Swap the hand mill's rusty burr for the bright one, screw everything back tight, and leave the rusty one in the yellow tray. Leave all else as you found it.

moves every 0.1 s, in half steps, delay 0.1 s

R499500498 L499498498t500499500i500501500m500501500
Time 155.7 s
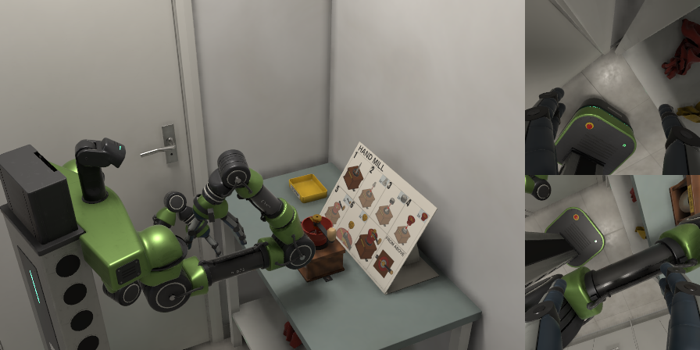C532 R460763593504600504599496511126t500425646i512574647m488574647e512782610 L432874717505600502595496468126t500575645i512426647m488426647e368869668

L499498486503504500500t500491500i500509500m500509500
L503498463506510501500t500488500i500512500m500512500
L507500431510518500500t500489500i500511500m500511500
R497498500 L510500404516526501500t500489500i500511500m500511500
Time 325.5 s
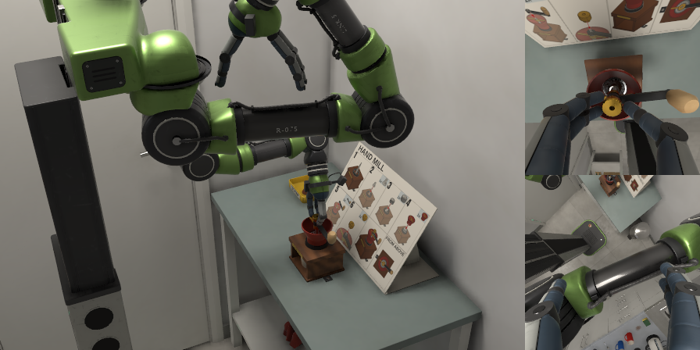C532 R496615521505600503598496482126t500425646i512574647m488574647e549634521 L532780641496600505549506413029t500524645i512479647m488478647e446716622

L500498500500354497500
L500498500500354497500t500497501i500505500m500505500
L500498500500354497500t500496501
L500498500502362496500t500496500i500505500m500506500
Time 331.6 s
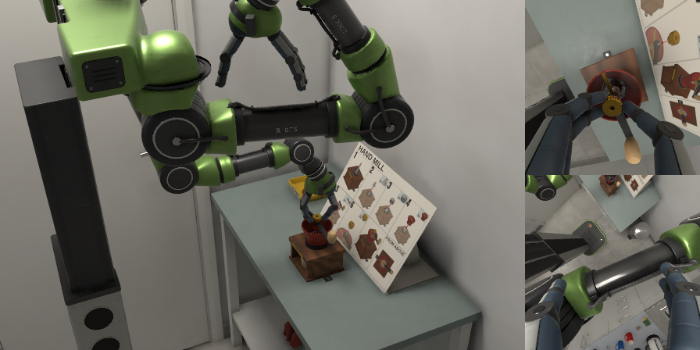C532 R496615521505600503598496482126t500425646i512574647m488574647e549634521 L532780641494600499600506506022t500522645i512484647m488482647e434720616

L499498498502582499500t500489497i500506497m500506497
L500500497500620500500t500481494i500512495m500512495
L499500496500638500500t500478491i500517493m500515494
L498498497499644498500m500515494
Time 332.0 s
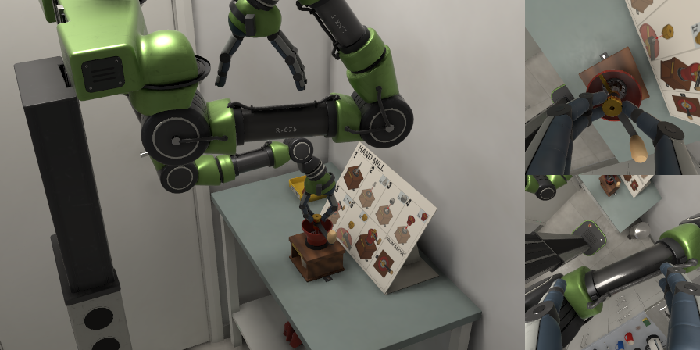C532 R496615521505600503598496482126t500425646i512574647m488574647e549634521 L532780641494600502593506465018t500519645i512484646m488484646e437720618

L496498498499648498500
L496498498497648500500
L496498498497648500500
L494498499497646500500
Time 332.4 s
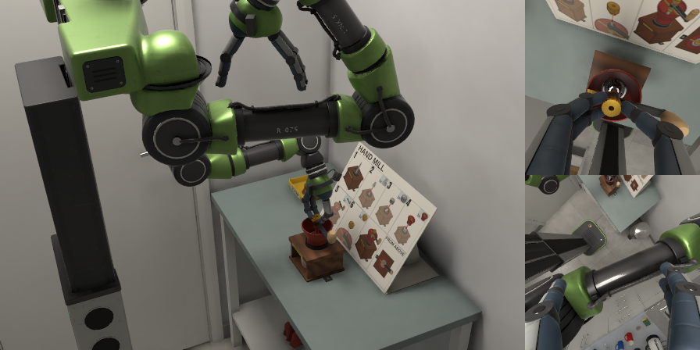C532 R496615521505600503598496482126t500425646i512574647m488574647e549634521 L532780641498600506539507408017t500518645i512484646m488484646e447716623

L494496499496638501500
L494496499497600502500
hold
L497496500498522501500
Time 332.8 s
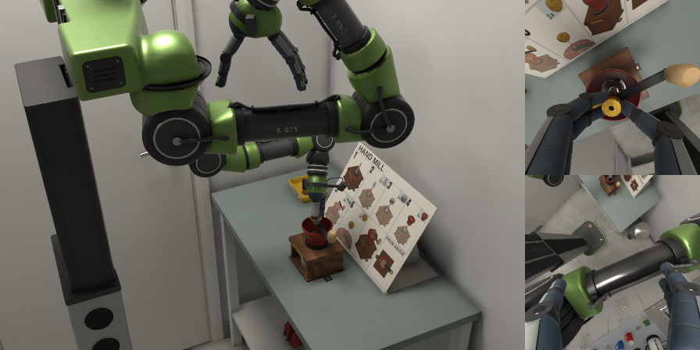C532 R496615521505600503598496482126t500425646i512574647m488574647e549634521 L531780641502600505469505405017t500518645i512484646m488484646e455712625

hold
L497498500500502500500
hold
hold
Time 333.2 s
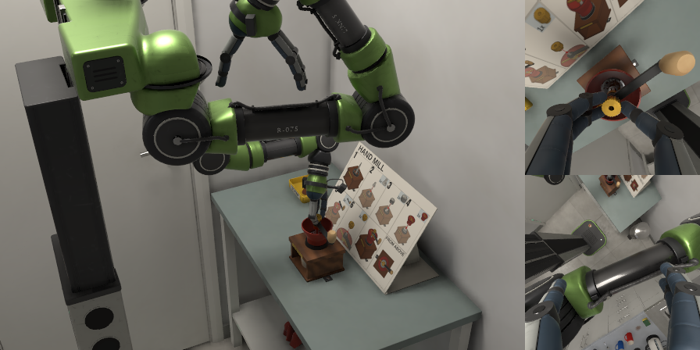C532 R496615521505600503598496482126t500425646i512574647m488574647e549634521 L531780641502600504466505406017t500518645i512484646m488484646e456712625

Lt500490496i500509497m500508497
L497498500500492500500t500501500i500501500m500501500
L497498500502454499500t500501500i500499500m500499500
L497498500502412499500t500502500i500497500m500498500
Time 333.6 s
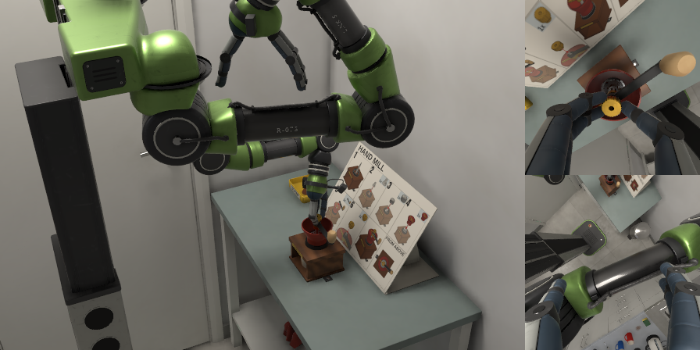C532 R496615521505600503598496482126t500425646i512574647m488574647e549634521 L532780641501600505471505404021t500521645i512483647m488482646e455712625

L499498498500378500500t500503500i500496500m500496500
L500498500499362498500
L500498500499356498500i500498500
L500498500499354498500i500497500m500498500
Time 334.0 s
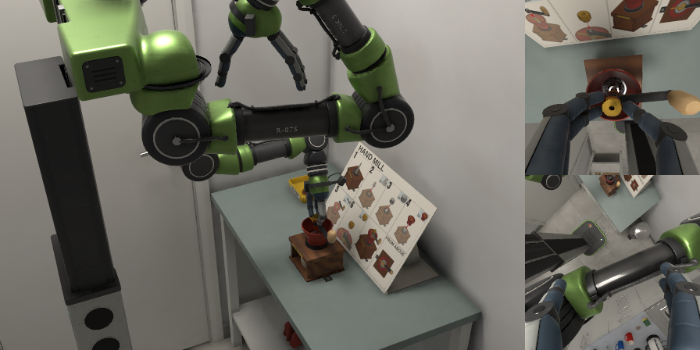C532 R496615521505600503598496482126t500425646i512574647m488574647e549634521 L532780641497600505540506409027t500523645i512479647m488479646e446717622

L500498500499354498500t500501500
L500498500500354497500t500497500i500505500m500504500
L500498500500354497500t500496500i500505500
L501496502502362496500i500505500
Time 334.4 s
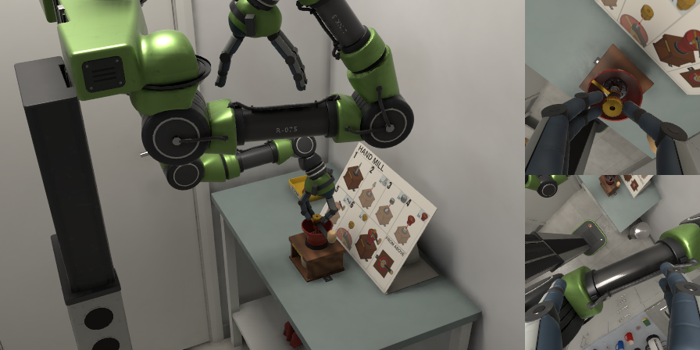C532 R496615521505600503598496482126t500425646i512574647m488574647e549634521 L532780641493600501597507476023t500522645i512482647m488481646e437720618

L501496502502400496500t500501500i500505500m500504500
L501498502502452496500i500505500m500504500
L499498498500524497500t500496499i500503499m500503499
L498500497500582500500t500487496i500509496m500509497
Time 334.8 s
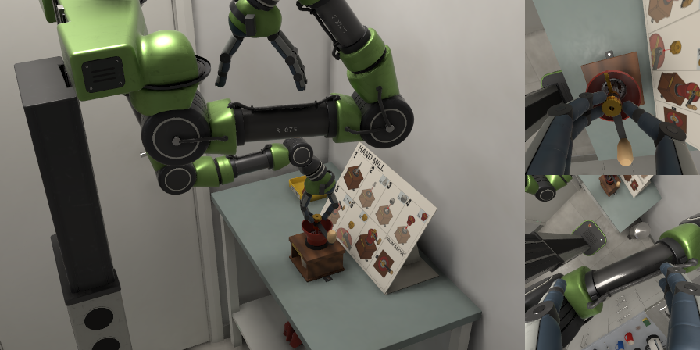C532 R496615521505600503598496482126t500425646i512574647m488574647e549634521 L532780642495600500600505504022t500522645i512484647m488482647e434721616

L499500496500620500500t500480492i500514493m500514494
L499500496500638500500t500479491i500515493m500515494
L498498497497644500500i500515494m500515494
L496496495497648500500t500481492
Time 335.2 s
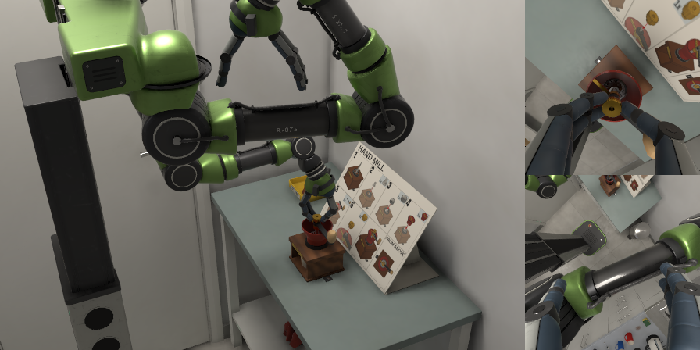C532 R496615521505600503598496482126t500425646i512574647m488574647e549634521 L532780641495600504579507439017t500519644i512485646m488484646e439719619

L495496496497648500500
L495496496497648500500
L494498499497646500500
L494496499497638500500t500485495i500512496m500511496
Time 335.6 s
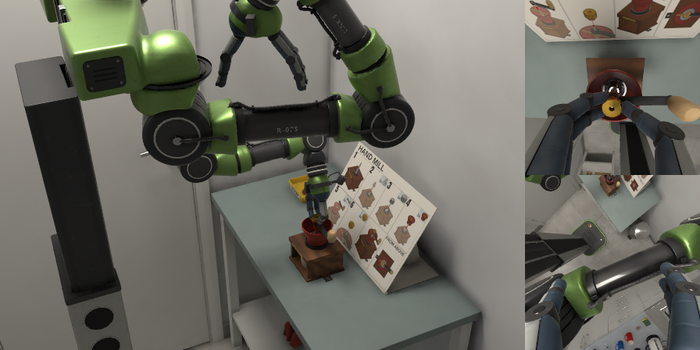C532 R496615521505600503598496482126t500425646i512574647m488574647e549634521 L532780641500600506509506401017t500519644i512485646m488484646e449715624

L494496499498600501500t500495499i500504499m500504499
L494496499498548501500t500501500i500499500m500499500
L497498500498476501500t500502500i500498500m500498500
L497498500498418501500t500503500i500497500m500497500
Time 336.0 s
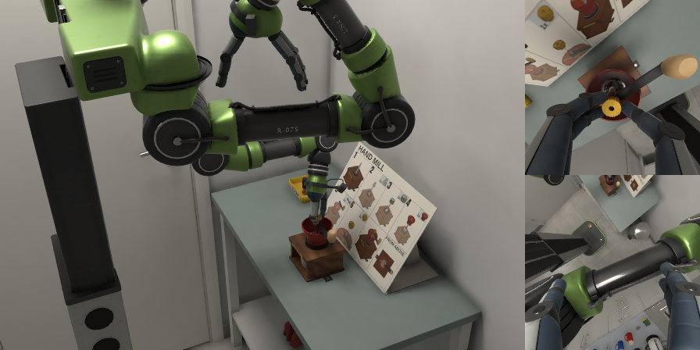C532 R496615521505600503598496482126t500425646i512574647m488574647e549634521 L532780641501600505477505403023t500521645i512482647m488481646e454713625

L500498500500380500500
L500498500500362500500
L502498499499356498500i500496500m500497500
L500498500499354498500
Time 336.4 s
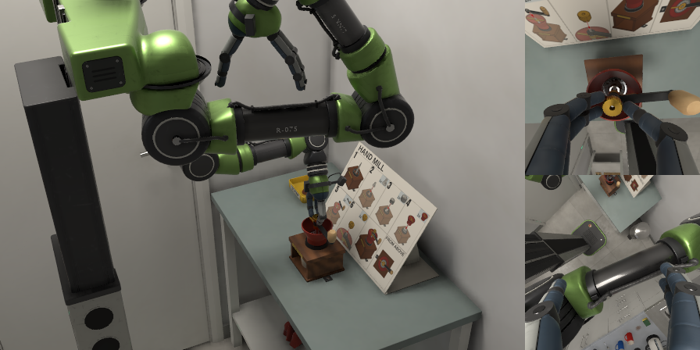C532 R496615521505600503598496482126t500425646i512574647m488574647e549634521 L532780641496600505549506413027t500523645i512479647m488478646e446717622

L500498500500352497500
L500498500500352497500t500498501i500505500m500504500
L500498500500354497500t500497501
L501496502502362496500t500496501m500505500
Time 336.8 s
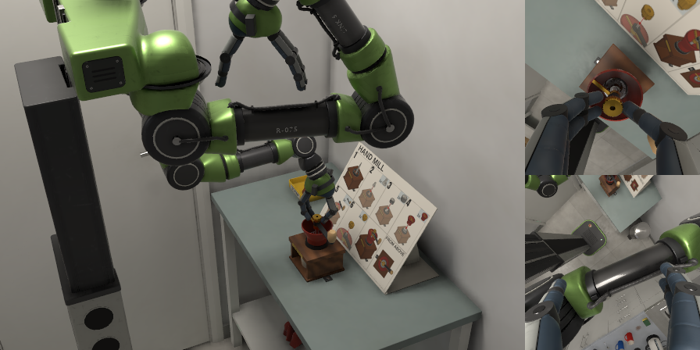C532 R496615521505600503598496482126t500425646i512574647m488574647e549634521 L531780641493600501597507476024t500522646i512482647m488481646e437720618

L501496502502402496500t500501500i500505500m500505500
L501496502502452496500i500505500m500505500
L499498498500524497500t500497499i500501500m500501500
L499500498499580498500t500489496i500506497m500506497
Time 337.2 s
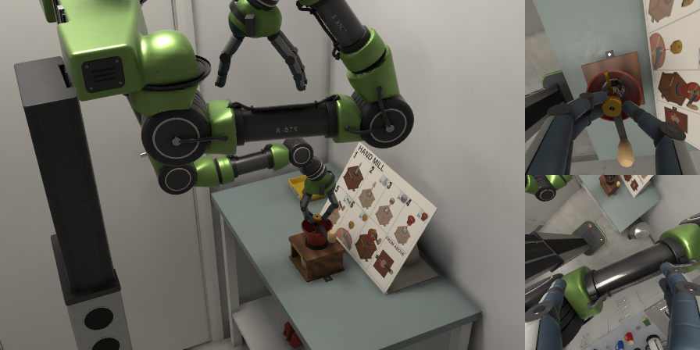C532 R496615521505600503598496482126t500425646i512574647m488574647e549634521 L532780641494600500600506503022t500522646i512484647m488482647e434720616

L500500497500620500500t500481493i500512494m500512495
L499500496499638498500t500478491i500517493m500515494
L498498497499644498500
L498496497498646497500m500515494
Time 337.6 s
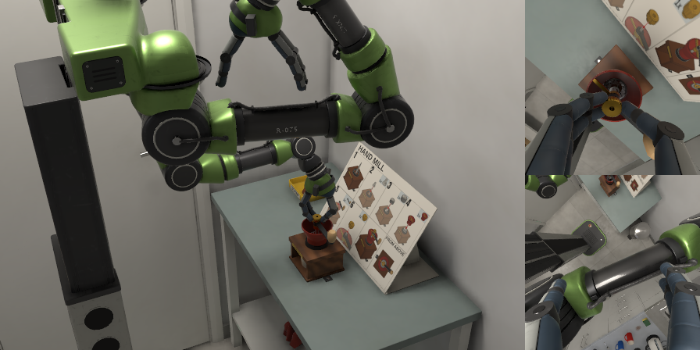C532 R496615521505600503598496482126t500425646i512574647m488574647e549634521 L532780641495600505572506431017t500519645i512485646m488484646e439719619

L496496498497648500500
L496496498497648500500
L496498498497646500500
L494496499497638500500
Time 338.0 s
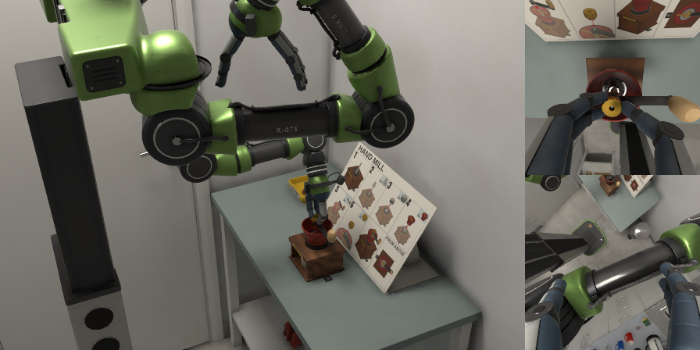C532 R496615521505600503598496482126t500425646i512574647m488574647e549634521 L532781641501600506500506400017t500519645i512485646m488484646e449715624

L494496499498600501500
L496496498498558501500
hold
hold
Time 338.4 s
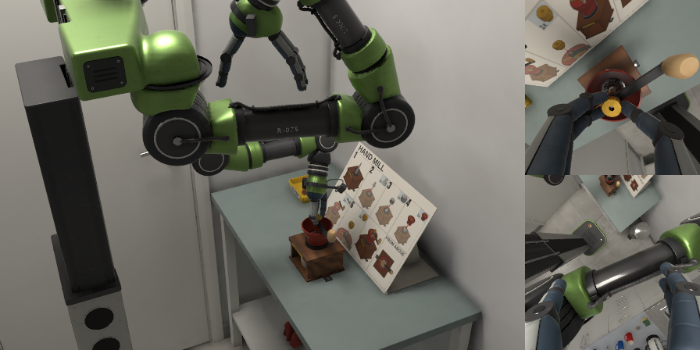C532 R496615521505600503598496482126t500425646i512574647m488574647e549634521 L531780641502600505466505406017t500519644i512485646m488484646e455712625

hold
hold
Lt500490497i500509497m500508498
L497498500500490500500t500501500i500501500m500501500
L497498500500454500500t500502500i500499500m500499500
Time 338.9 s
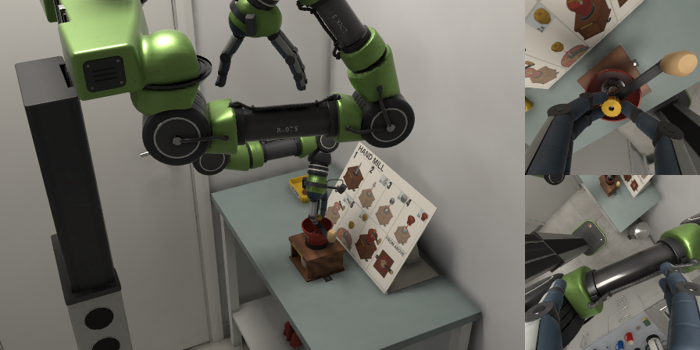C532 R496615521505600503598496482126t500425646i512574647m488574647e549634521 L532780641502600505466505406019t500519645i512484647m488483647e455712625

L498498501500412500500t500503500i500498500m500498500
L499498498500378500500t500503500i500496500m500497500
L500498500500360500500
L500498500499354498500m500498499
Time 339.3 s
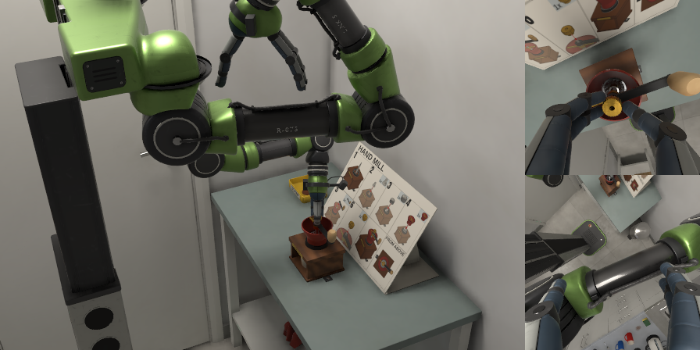C532 R496615521505600503598496482126t500425646i512574647m488574647e549634521 L532780641498600506521506402026t500523645i512480647m488480647e448715623

L500498500499354498500i500496500m500497500
L500498500500354497500
L500498500500354497500t500497500i500506499m500504500
L500498500500354497500t500496500i500506499
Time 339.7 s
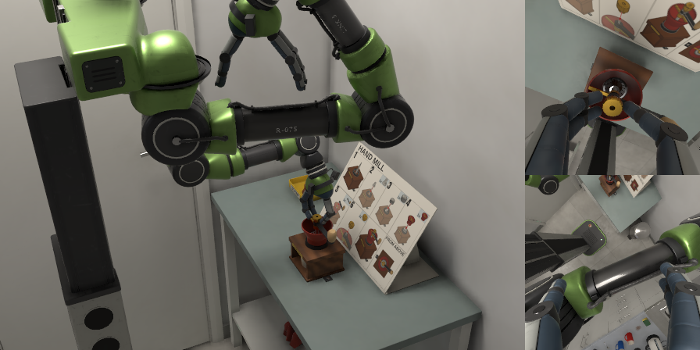C532 R496615521505600503598496482126t500425646i512574647m488574647e549634521 L531780641494600503580507440029t500524645i512477647m488478647e439719619

L501498502502362496500m500505500
L501496502502400496500t500502500i500505500m500504500
L501498502502452496500i500499500m500504500
L499498498500524497500t500495499i500502499m500503499
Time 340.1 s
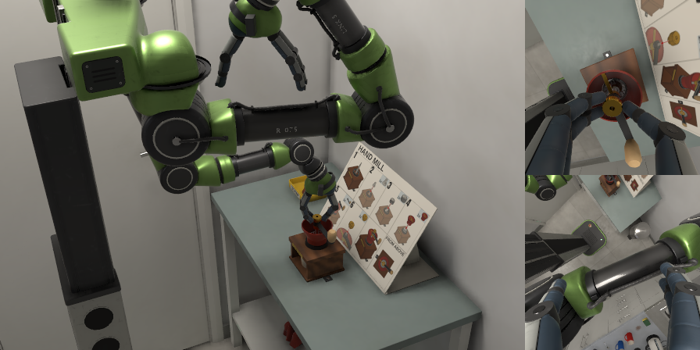C532 R496615521505600503598496482126t500425646i512574647m488574647e549634521 L532780642494600500600506506023t500523645i512483647m488482647e434720616

L499500496500582500500t500486496i500509497m500509497
L500498497500620500500t500480492i500515494m500515494
L499498496499638498500
L498498497498644497500t500483493
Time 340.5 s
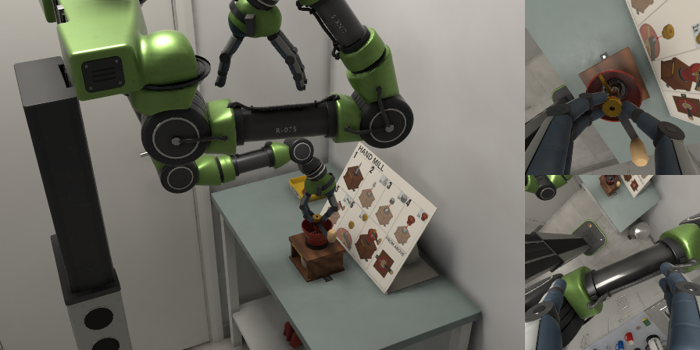C532 R496615521505600503598496482126t500425646i512574647m488574647e549634521 L532781641494600503593507465018t500519644i512485646m488484646e438720618

L495496496498646497500t500482493i500514495m500515494
L496496498497646500500
L496496498497646500500
L496496498498646501500i500514494
